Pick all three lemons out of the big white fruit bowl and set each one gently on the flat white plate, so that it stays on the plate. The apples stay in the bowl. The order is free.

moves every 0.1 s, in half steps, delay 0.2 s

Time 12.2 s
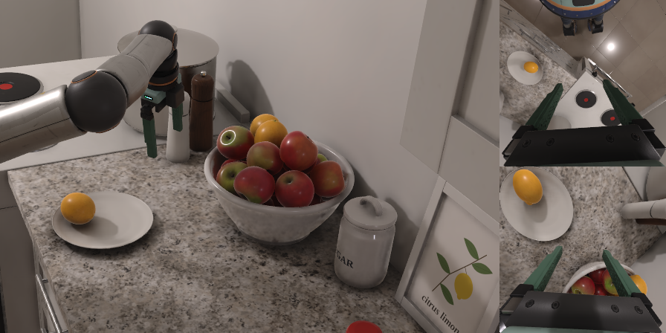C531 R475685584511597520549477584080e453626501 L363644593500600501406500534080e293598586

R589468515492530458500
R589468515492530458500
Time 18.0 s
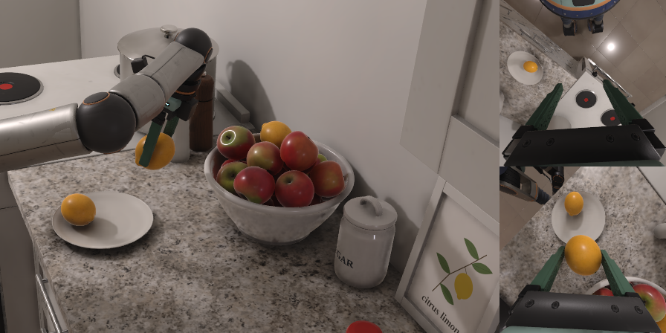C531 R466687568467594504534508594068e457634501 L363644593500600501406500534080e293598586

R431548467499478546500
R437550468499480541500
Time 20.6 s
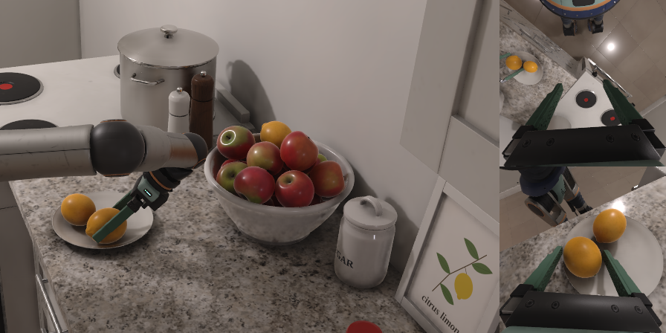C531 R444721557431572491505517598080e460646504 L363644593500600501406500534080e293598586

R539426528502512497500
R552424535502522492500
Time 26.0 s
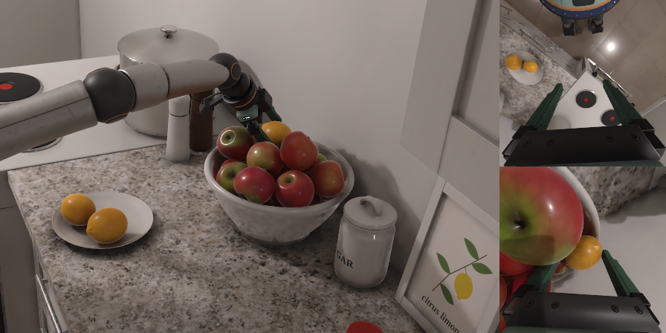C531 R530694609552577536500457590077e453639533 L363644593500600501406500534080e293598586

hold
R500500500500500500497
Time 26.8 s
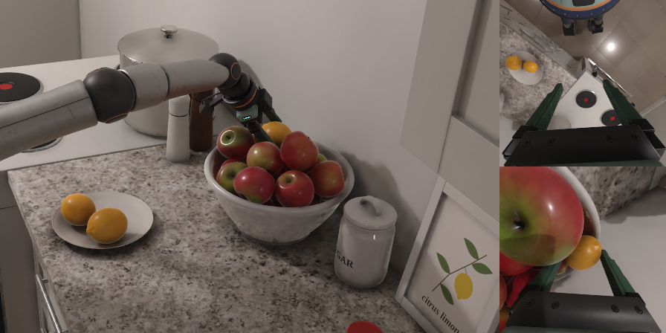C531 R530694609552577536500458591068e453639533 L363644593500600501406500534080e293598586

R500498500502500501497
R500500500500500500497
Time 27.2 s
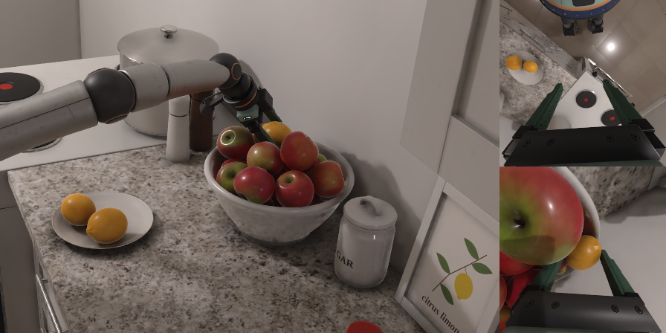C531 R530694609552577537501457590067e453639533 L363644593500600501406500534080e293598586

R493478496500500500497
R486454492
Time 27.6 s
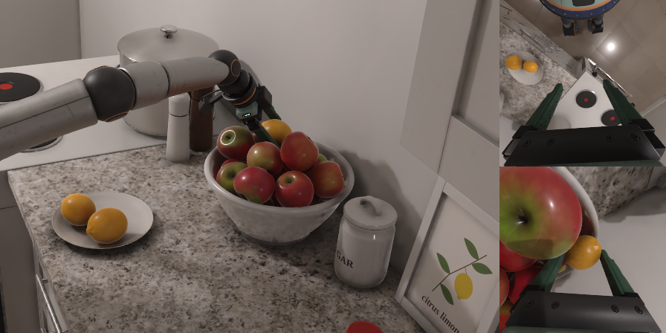C531 R529691608552577536501457590067e453638532 L363644593500600501406500534080e293598586

R443420474491488504500
R428430469484482507497
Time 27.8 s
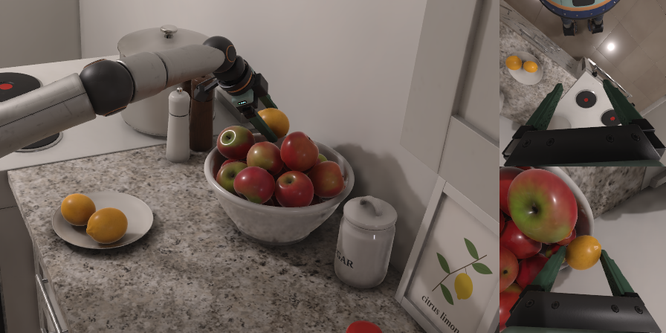C531 R526683606552578536500458591067e453633528 L363644593500600501406500534080e293598586

R414456464479480509500
R402480462479478509500
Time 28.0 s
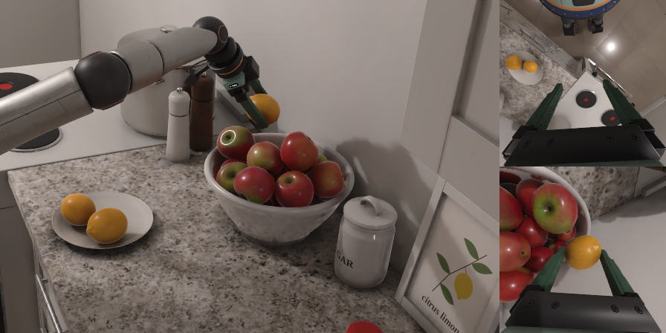C531 R519674603549580535496462592067e452628523 L363644593500600501406500534080e293598586

R396504460479476509500
R398522461478476510500
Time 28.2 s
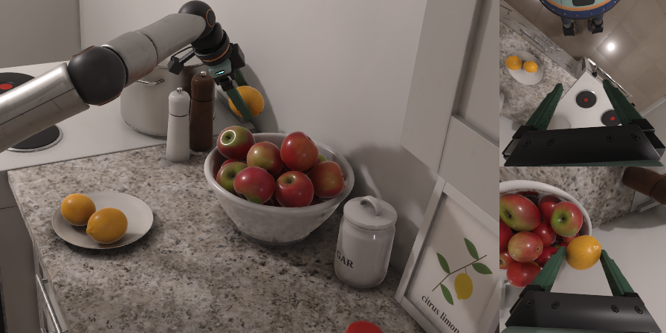C531 R509670599544584532489469595067e451623518 L363644593500600501406500534080e293598586

R401540463476476509500
R403550464476476509500
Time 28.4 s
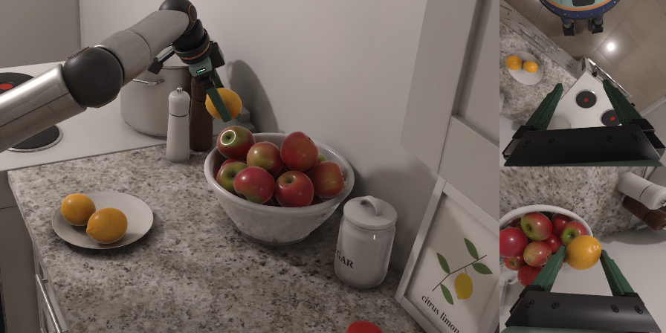C531 R498671595539587529482476595067e451621511 L363644593500600501406500534080e293598586

R407556465478478510500
R411562467478476510500e507512488
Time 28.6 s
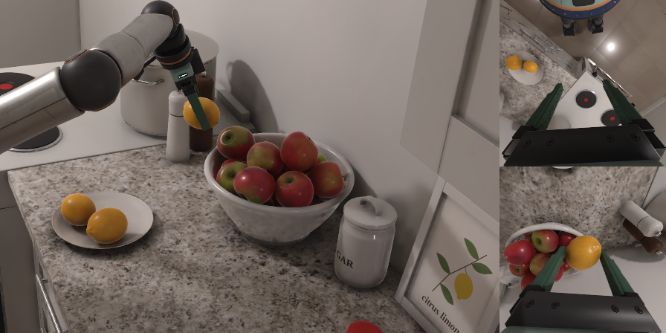C531 R488676591534591524474484595067e451620507 L363644593500600501406500534080e293598586

R412566468476476509500e507514495
R417566468479478509500e504508505
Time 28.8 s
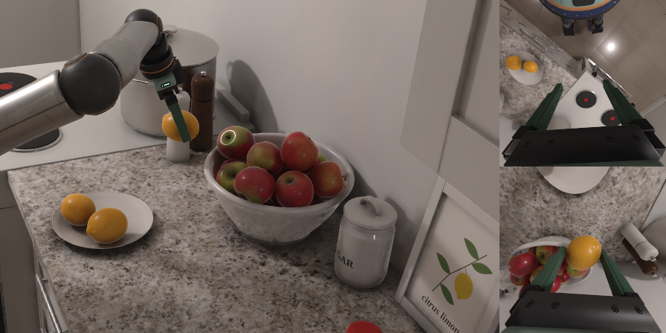C531 R478682587529594520466491594067e451621505 L363644593500600501406500534080e293598586

R420566470481480510500
R427564471482482508500
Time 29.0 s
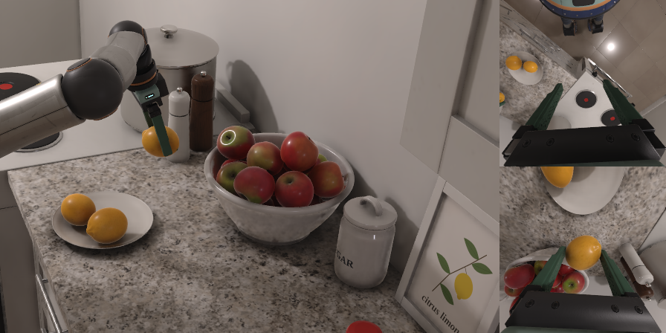C531 R469689584525596514458498591067e452622504 L363644593500600501406500534080e293598586

R443556478488488505500
R459548483495494501500
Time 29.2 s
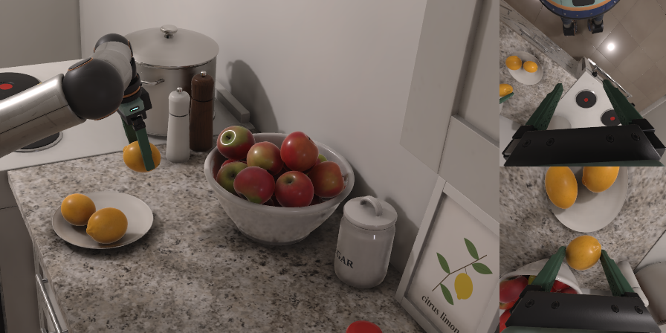C531 R460697580521597509452503587067e452623505 L363644593500600501406500534080e293598586

R477530491499498502500
hold
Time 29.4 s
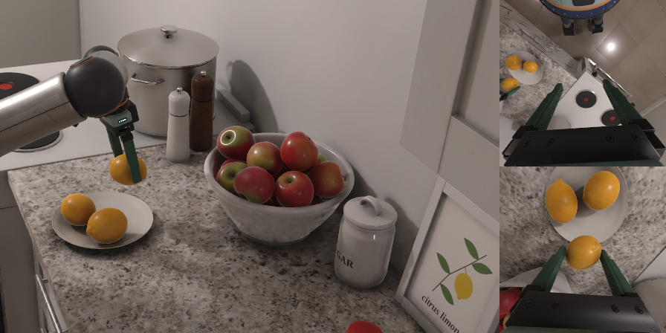C531 R455703578520598506448506585067e452623507 L363644593500600501406500534080e293598586

hold
R500498500
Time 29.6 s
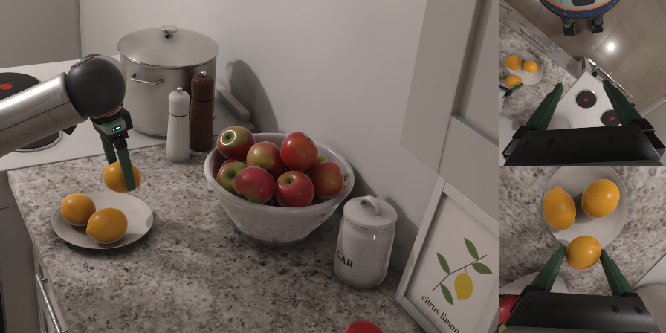C531 R453705577520598505448506585067e452623507 L363644593500600501406500534080e293598586

R500500500
R500522500
R501546498
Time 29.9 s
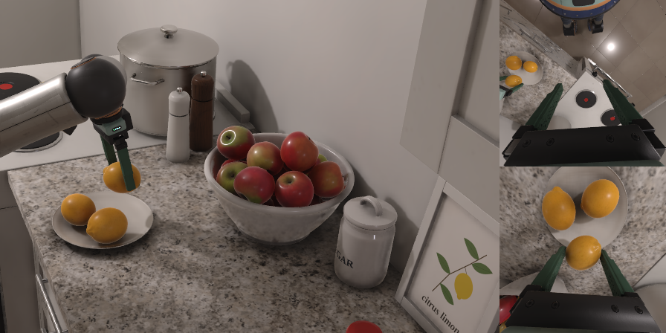C531 R453705578519598505448506585067e452624507 L363644593500600501406500534080e293598586

R501558498
R500556500
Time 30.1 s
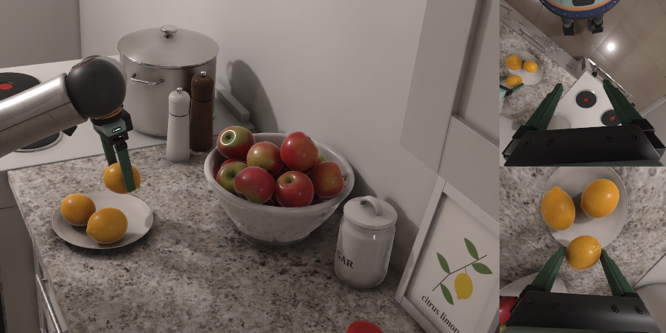C531 R453707578519598506448505585067e453624508 L363644593500600501406500534080e293598586

R500546500
R500530500
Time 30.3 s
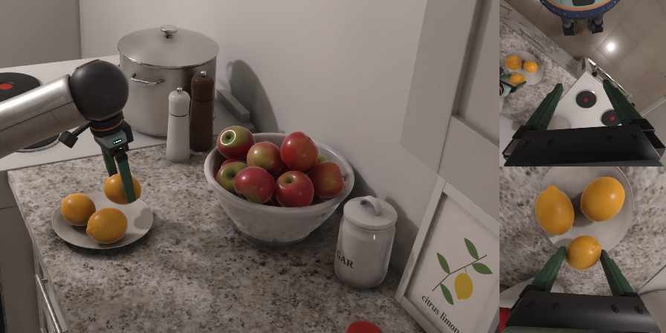C531 R453714577519598505448506585067e453626510 L363644593500600501406500534080e293598586

R501514498
hold
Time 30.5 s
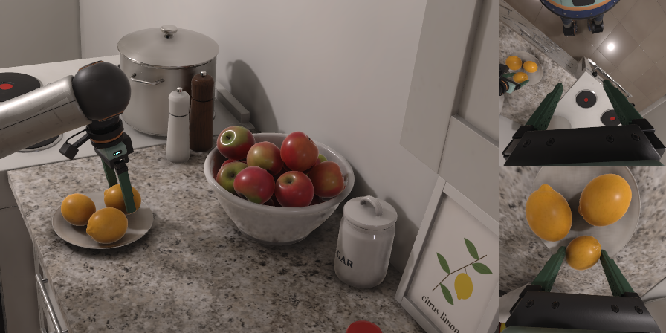C531 R453719578519598505448506585067e454627512 L363644593500600501406500534080e293598586

R498498499
hold
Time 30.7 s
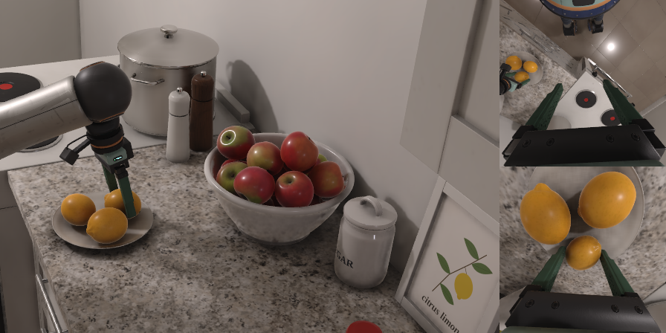C531 R453721577519598505448506585067e454628513 L363644593500600501406500534080e293598586

hold
hold
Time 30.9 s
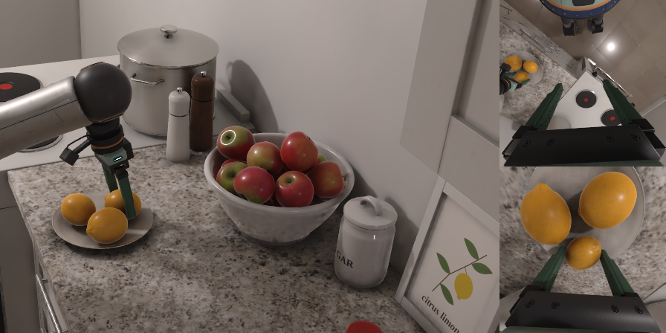C531 R453721577519598506448505585067e454628513 L363644593500600501406500534080e293598586

R500500500500500500513
hold
R500500500
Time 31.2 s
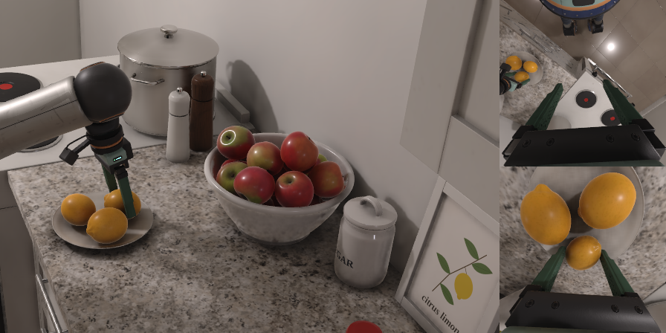C531 R453721577519598506448505585067e454628513 L363644593500600501406500534080e293598586

hold
R500488500
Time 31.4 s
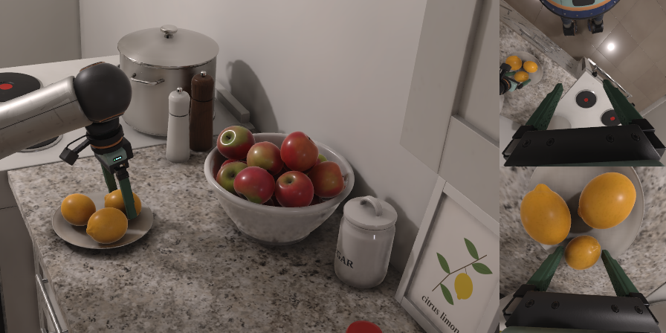C531 R453721577519598506448505585080e454628513 L363644593500600501406500534080e293598586

R499464502
R496440502
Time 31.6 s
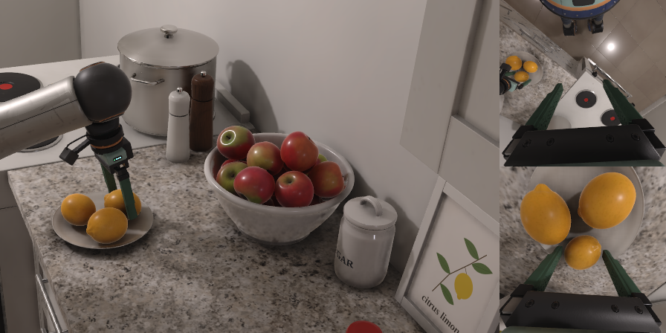C531 R453721577519598506448505585080e454627513 L363644593500600501406500534080e293598586

R495422501
R496416502
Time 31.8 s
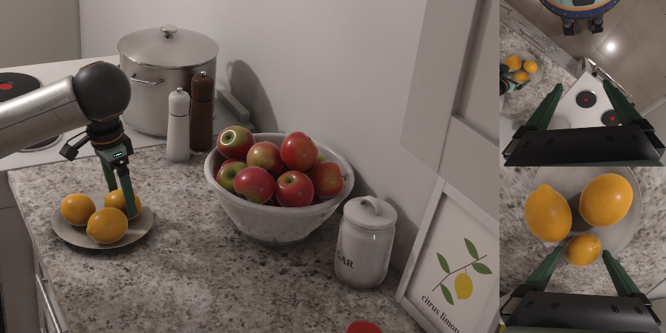C531 R453718578519598506448505585080e454626511 L363644593500600501406500534080e293598586

R499414502
R499420502e491484483
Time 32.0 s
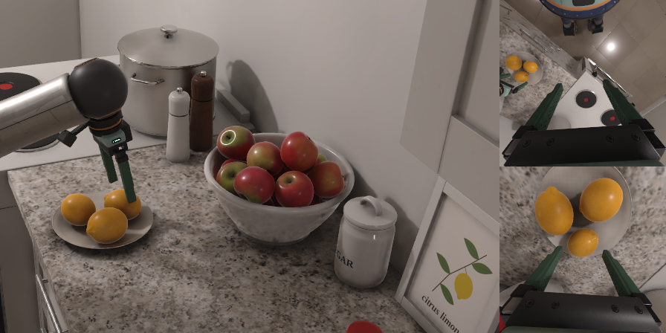C531 R453709578519598506448505585080e453624509 L363644593500600501406500534080e293598586

R499430502
R500450500
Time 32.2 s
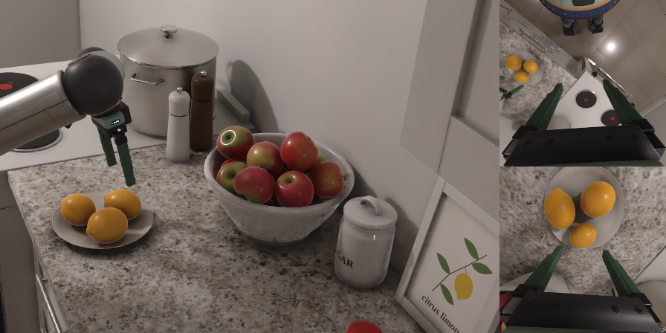C531 R452700578519598506448505585080e451621506 L363644593500600501406500534080e293598586

R500476500
hold
